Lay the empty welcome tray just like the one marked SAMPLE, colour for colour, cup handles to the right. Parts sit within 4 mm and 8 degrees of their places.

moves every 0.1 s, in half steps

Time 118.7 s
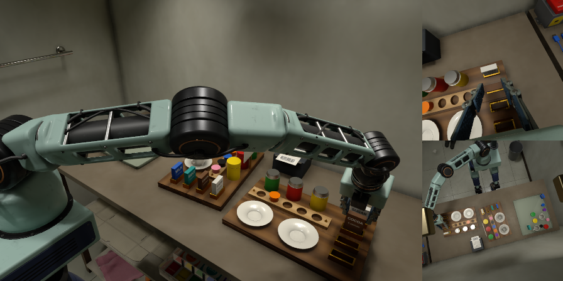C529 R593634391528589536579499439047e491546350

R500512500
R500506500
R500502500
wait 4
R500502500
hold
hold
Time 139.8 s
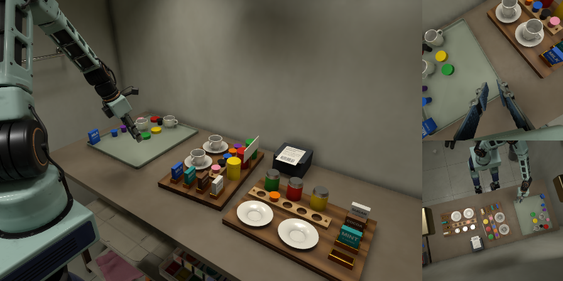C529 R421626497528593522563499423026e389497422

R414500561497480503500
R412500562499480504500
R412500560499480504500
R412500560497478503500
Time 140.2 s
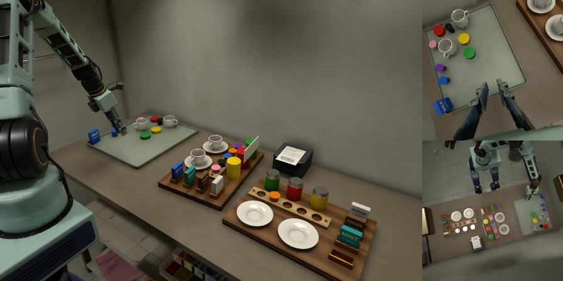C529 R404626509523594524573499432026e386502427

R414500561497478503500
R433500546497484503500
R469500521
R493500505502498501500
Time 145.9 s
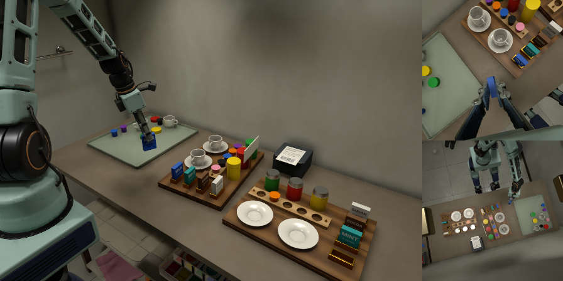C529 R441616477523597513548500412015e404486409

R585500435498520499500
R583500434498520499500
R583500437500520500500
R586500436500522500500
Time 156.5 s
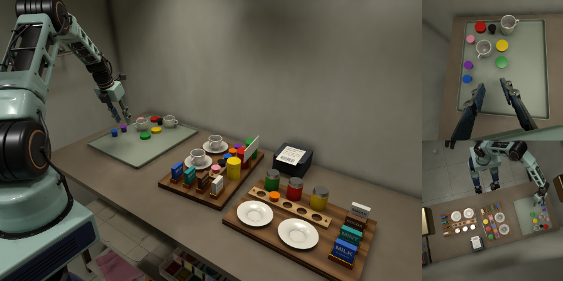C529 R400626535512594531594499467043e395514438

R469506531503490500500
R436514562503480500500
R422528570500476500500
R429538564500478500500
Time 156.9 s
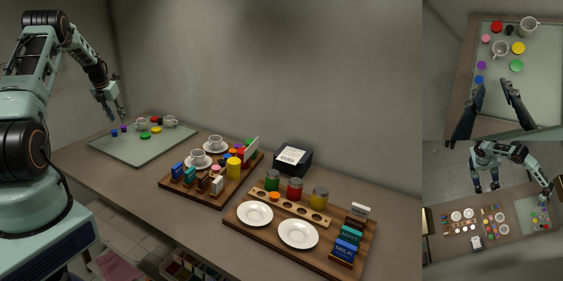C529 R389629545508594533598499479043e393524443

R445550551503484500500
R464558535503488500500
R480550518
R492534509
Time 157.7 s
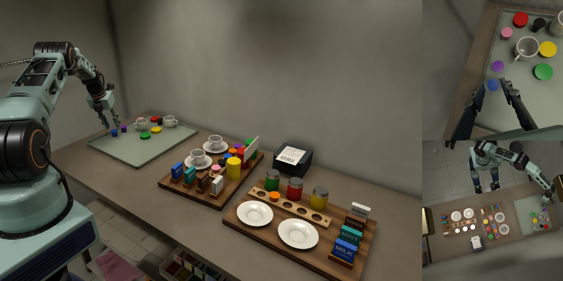C529 R380642553505594534599499488043e390542449

hold
R500512500
R499526502
R500528503
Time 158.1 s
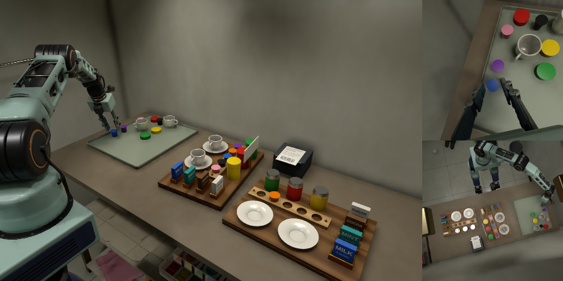C529 R380646553505594534599499488043e390544450

R502520501
R500510500
hold
hold
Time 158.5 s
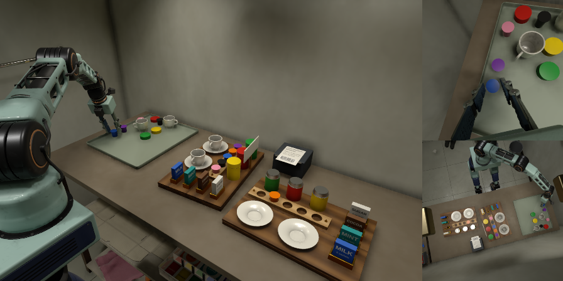C529 R380648554505594534599499488043e389546450

R500500500500500500488
hold
hold
hold
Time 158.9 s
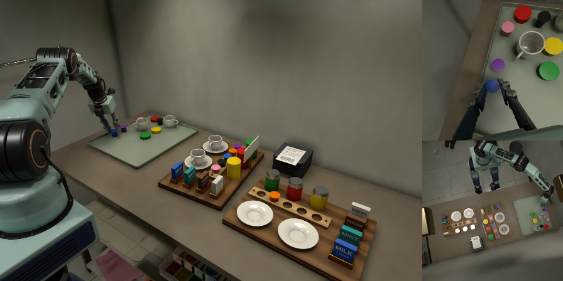C529 R380648554505594534599499488034e389546450

hold
hold
R500488500
R501472498
R507450495
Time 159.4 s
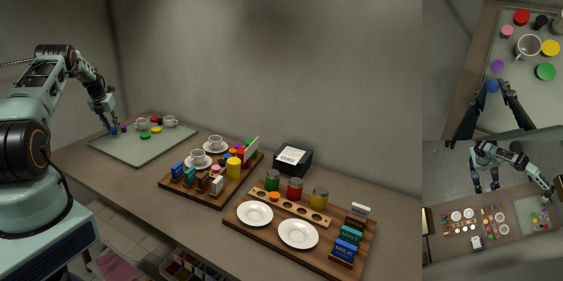C529 R380644553505594534599499488034e390544450

R515434489500498500500
R530422476
R547420461500498500500
R565432450499496502500
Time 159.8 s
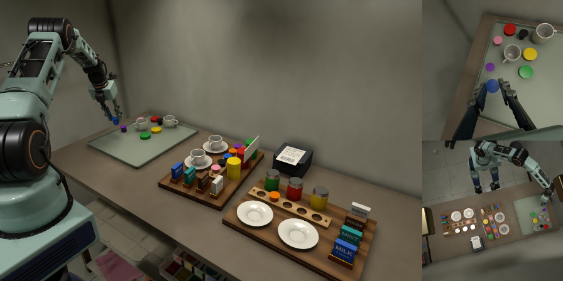C529 R388627547504593535599499489034e394526444

R574452442497496500500
R583472437498496499500
R583482434498494499500
R586492433497494500500
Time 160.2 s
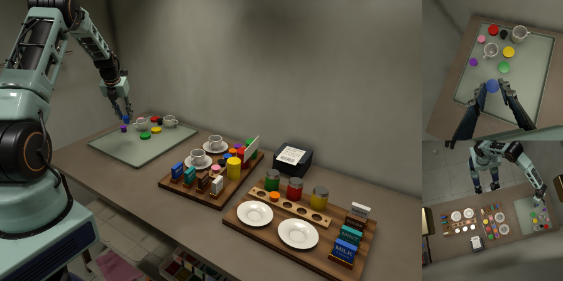C529 R405621533503594535600499493034e405510435

R587498435499496502500
R589502433499496502500
R586500433498496499500
R585500435498496499500
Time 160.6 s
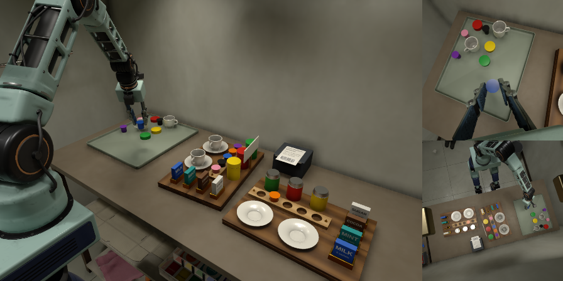C529 R424621519502594535600499496034e417501426

R586500433498494499500
R587500435497494500500
R587502435499496502500
R587502435499496502500
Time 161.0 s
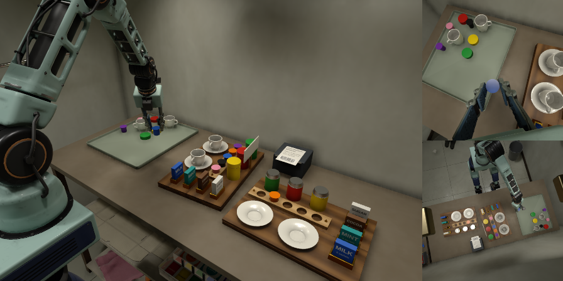C529 R443622504500594535600500500034e430497416

R585500435498494499500
R585500435498494499500
R585500435500496500500
R587500435499496502500
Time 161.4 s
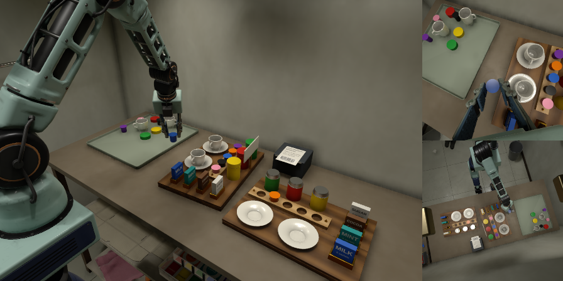C529 R462621490499594535600499504034e443495405

R585500435499494502500
R583502437
R586502436500496500500
R587500435498494499500
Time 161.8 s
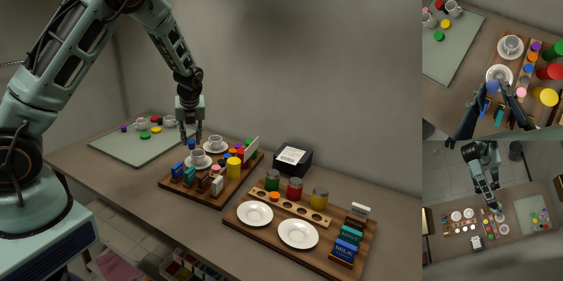C529 R481622475498594534600500508034e454496393

R586500433
R585500435500496500500
R586500436500494500500
R587500435
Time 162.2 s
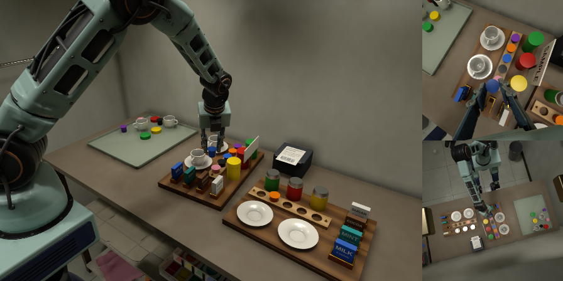C529 R500621461496594534599500512034e463499382

R587502435500496500500
R587500435500494500500e539528449
R587500435e538530451
R587500435500496500500e533532457
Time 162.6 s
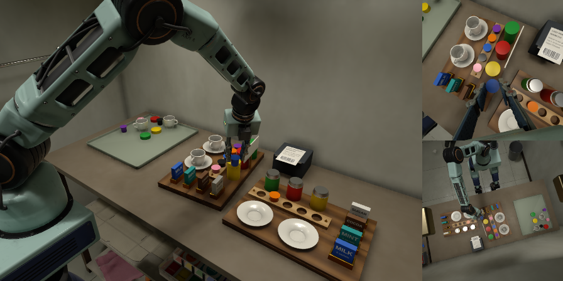C529 R519622446495594534599500515034e471505371

R586500436500494500500
R586502436
R586502436500496497500
R585504435500496497500
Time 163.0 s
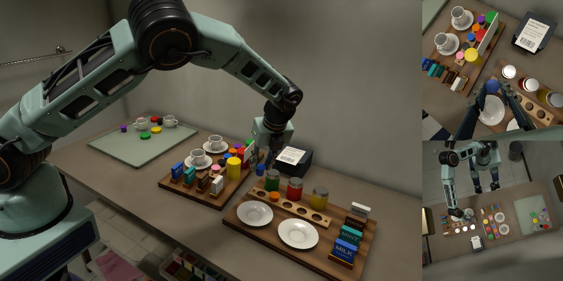C529 R537622432494594533598500519034e477513364

R587508435500496500500
R585520438500496500500
R577534444498496499500
R549552465
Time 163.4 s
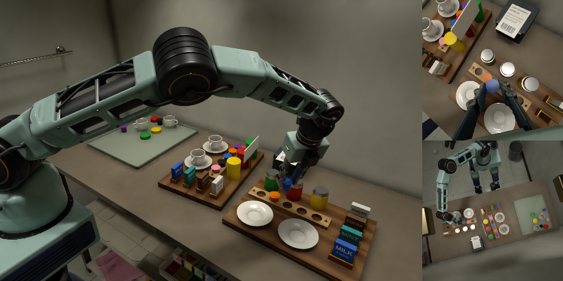C529 R554627418492594532598500522034e485526361

R520566488501500498500
R504558498
R500538500
R500516500
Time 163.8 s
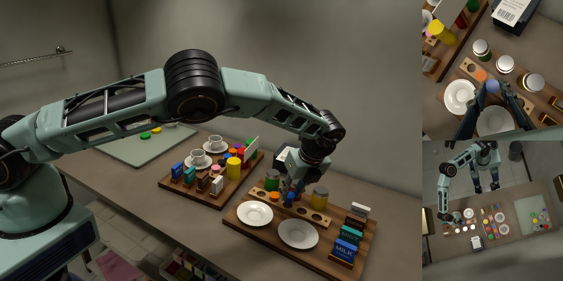C529 R555638418493594533598500522034e488534361

hold
hold
hold
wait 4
R500506503
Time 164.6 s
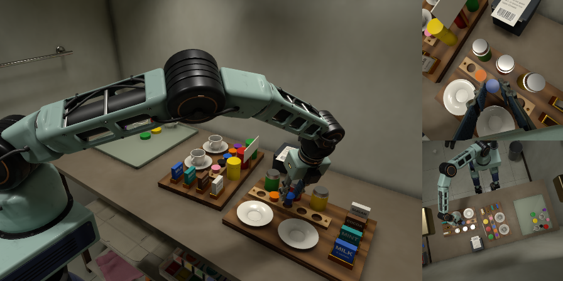C529 R555638418493594533598500522034e488534361

R500514503
R500522500
R500524500
R500520500
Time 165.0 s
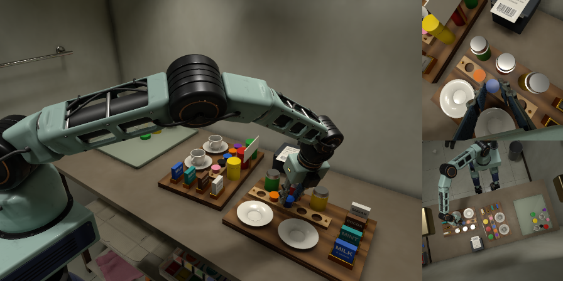C529 R555642418493594533598500522034e489537361

R500512500
hold
hold
hold
R500500500500500500508
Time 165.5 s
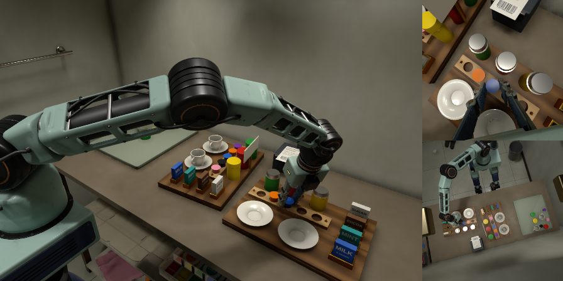C529 R555644418493594533598500522034e489538361

hold
hold
hold
R500498500
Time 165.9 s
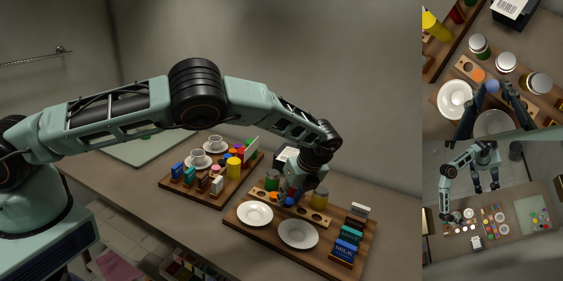C529 R555644418493594533598500522042e489538361

R500494500
R499482502
R499468502
R495448503
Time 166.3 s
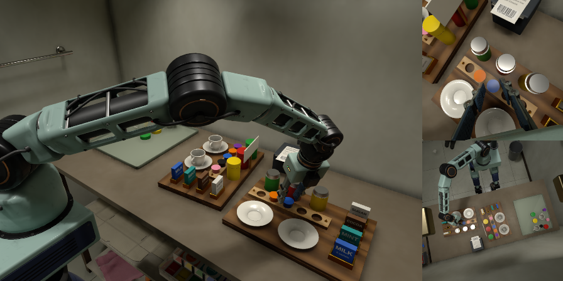C529 R555640418493594533598500522042e489535361

R491428508
R482412516500500500517
R470408527499500502500
R457414540
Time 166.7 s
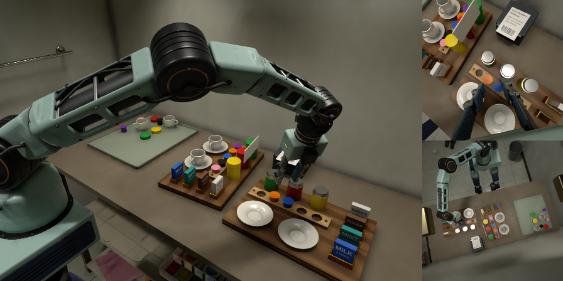C529 R552622422493594533598499521048e483523361

R445430551499502502500
R435446560
R428462565497502500500
R424478570497502500500e467458525
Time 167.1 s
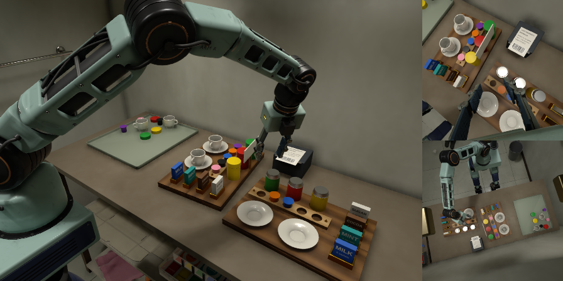C529 R538610434494595532598500520059e475509366

R423490571
R422496573500502500500
R425498573500504500500
R423500571
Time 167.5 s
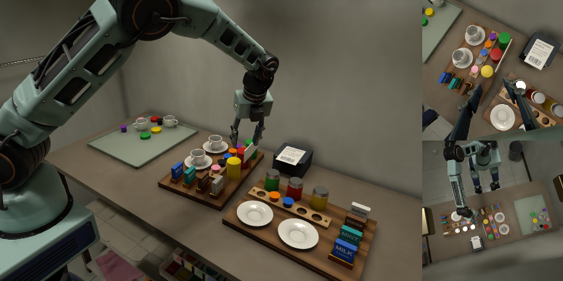C529 R522608450495595531598499518059e469503373

R422502573499502502500
R423500571497502500500
R424500570498502499500
R423500571500504500500
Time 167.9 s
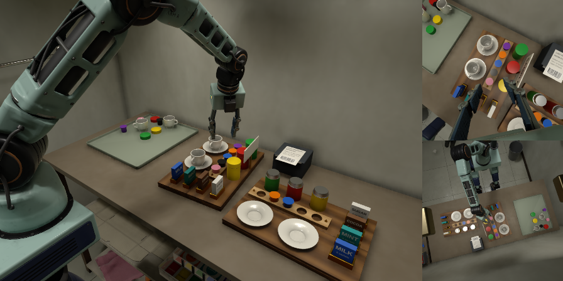C529 R505608466496595530599499516059e462499382

R422500573
R422500573499502502500
R423500571
R422498573498502499500
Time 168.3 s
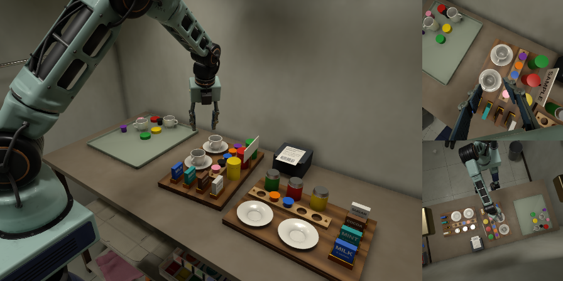C529 R488608482496595530599500514059e456497393

R422498573498504499500
R422500573
R425500573500502500500
R423500571500502500500
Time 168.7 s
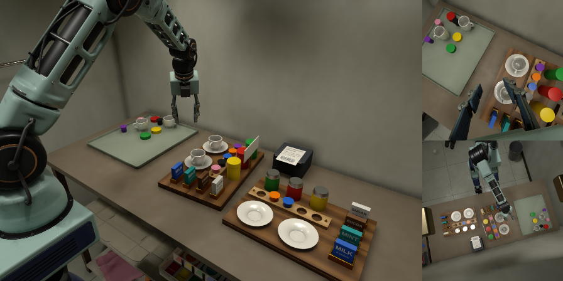C529 R471608498497596529599500512059e449498405

R423500571500504500500
R423500571
R422500573500502500500
R423500574498502499500
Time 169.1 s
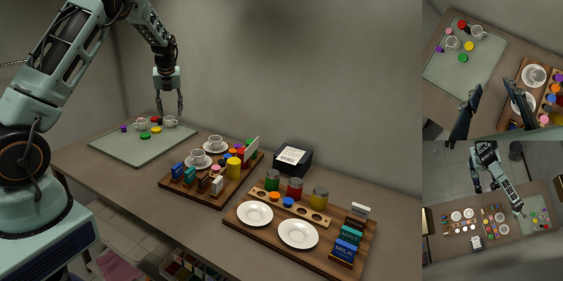C529 R454608514498596528600500510059e441502416

R423498574498504499500
R422502573
R424510570500502500500
R426522571500502500500
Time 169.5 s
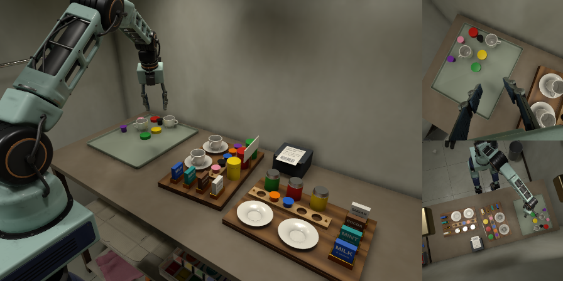C529 R438609530499596527600499508059e431510429

R428536568500502500500
R434552562500502500500
R446568554
R458582541502502501500
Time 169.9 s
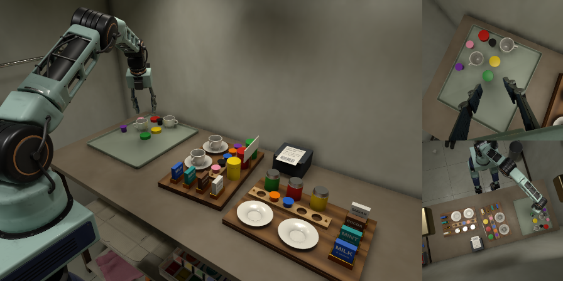C529 R423620543499597525600499506059e423525442

R469594531
R481594520
R488584511501500498500
R495564506
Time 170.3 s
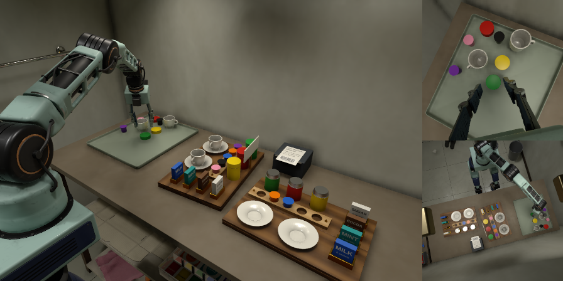C529 R418639548499597525600499505059e419540448

R499546502
R502526501
hold
hold
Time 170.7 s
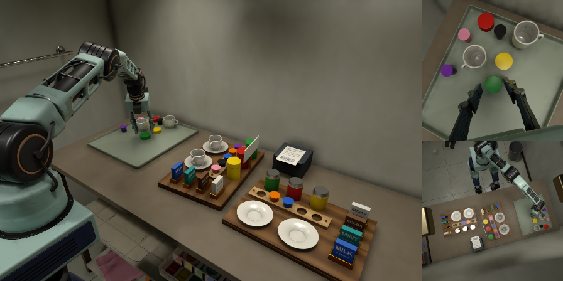C529 R418646549500597526600499505059e418544449

hold
hold
hold
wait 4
R500514500
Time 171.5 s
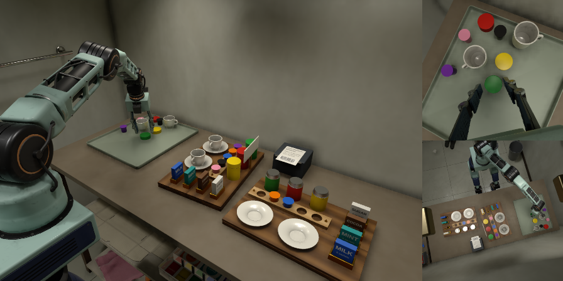C529 R418646549500597526600499505059e418544449

R500528500
R500530500
R500520500
R500508500
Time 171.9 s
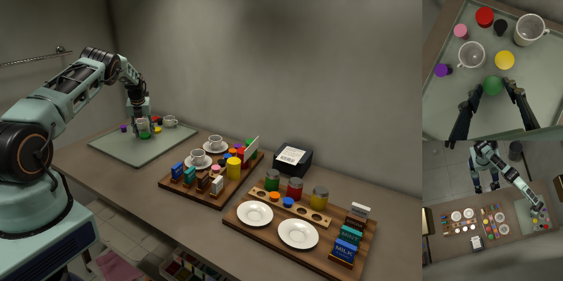C529 R418651549500597526600499505059e418547450

R500504500
R500502500500502500485
hold
R500500500
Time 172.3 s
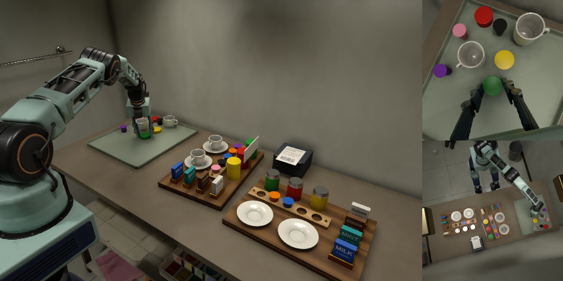C529 R418652549500597526600499505050e418548450

hold
hold
hold
R500488500
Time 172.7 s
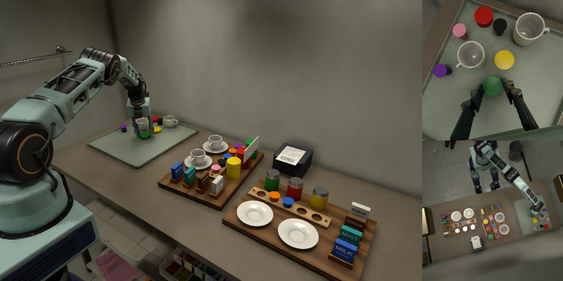C529 R418652549500597526600499505050e418548450

R500474500e511486496
R501452498e512470492
R503434497e509456486
R504412495e504444483
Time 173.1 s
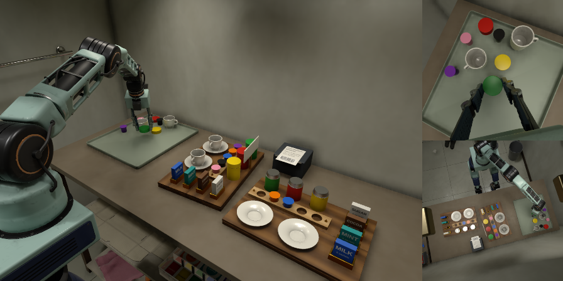C529 R418640548500596526600499505050e420541448

R508402491e504438480
R513398487499498502500
R520402482
R532404474
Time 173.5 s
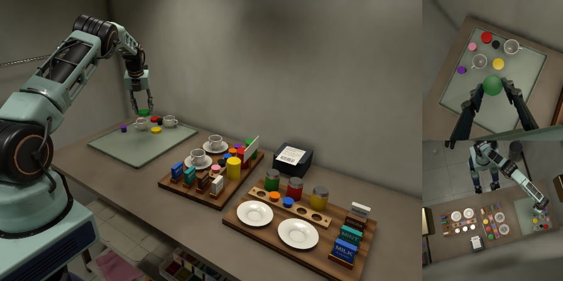C529 R422618545499596526600500505050e422527443

R541416466
R558438455
R570462444
R578484437
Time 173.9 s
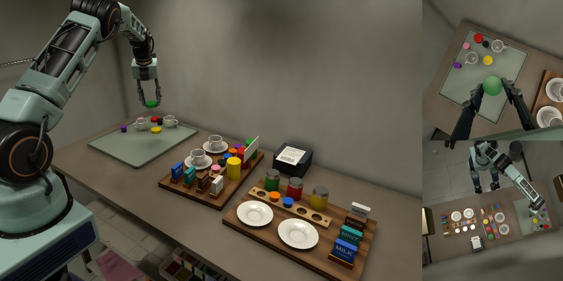C529 R435606535499596527600500505050e429514433

R582496435
R582502435
R582500435
R582500435
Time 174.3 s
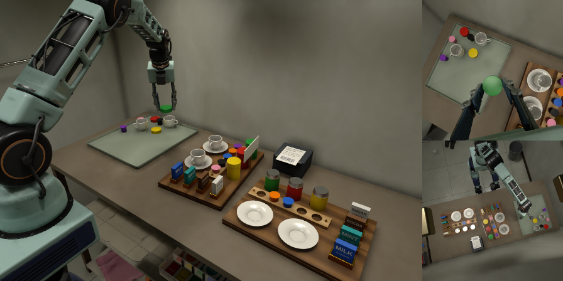C529 R453606520499596526600500505050e438506422

R582500435
R582500435
R582500435
R582500435
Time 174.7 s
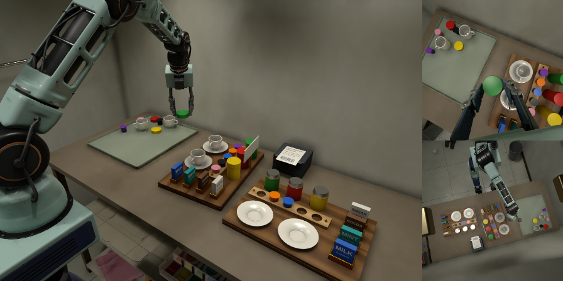C529 R471606506499596526600500505050e446501412

R579502436
R582500435
R582500435498500499500
R582500435
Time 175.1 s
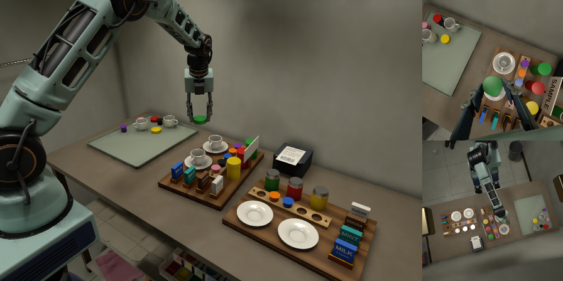C529 R488606492499597526600500505050e453500403

R582502435e536504457
R583500434
R582500435
R581500437
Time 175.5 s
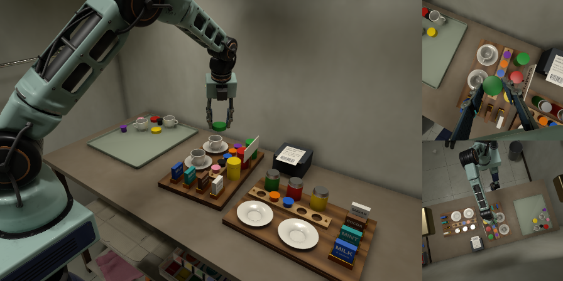C529 R506606477499597526600500505050e460501394

R581500437
R583500437
R585500435
R582500435
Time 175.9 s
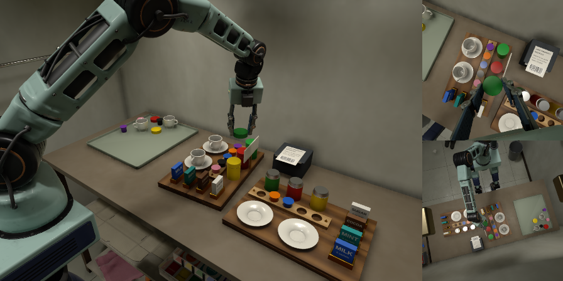C529 R524606463499597525600500505050e467505387

R582502435
R579510438
R579524438
R569548448
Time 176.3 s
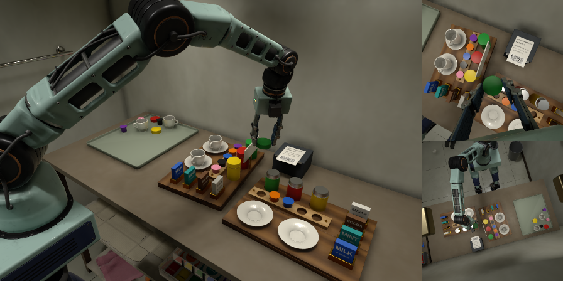C529 R539608450499597525600500505050e474512381

R554568459
R534576474
R519572487
R507554495
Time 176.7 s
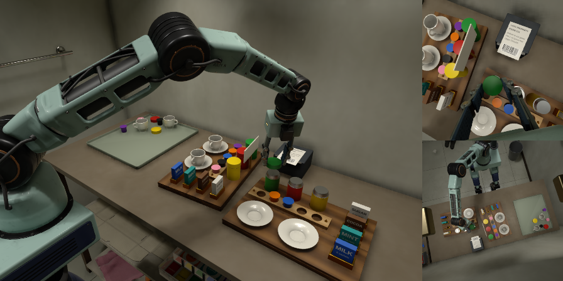C529 R548625444499597525600500505050e481522380

R503534500
R500516500
hold
hold
hold
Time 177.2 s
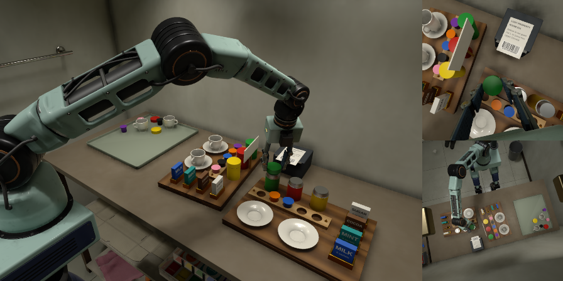C529 R548628444499597525600499505050e482524381

hold
R502508501
R502516501502502501500
R502526501
R500532500
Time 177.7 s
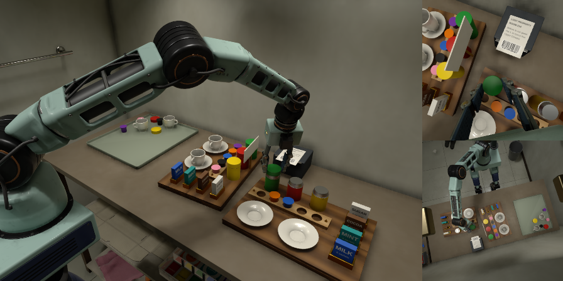C529 R548632444499597526600500504050e483526381

R500528500
R500520500
R500516500
hold
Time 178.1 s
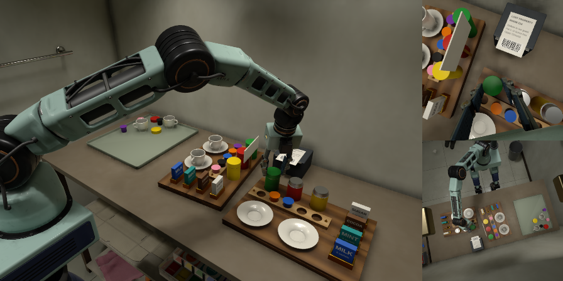C529 R548634444499596526600500504050e484528381

hold
R500508500
R500502500497498500510
R500500500498500499508
R499498502500500500500
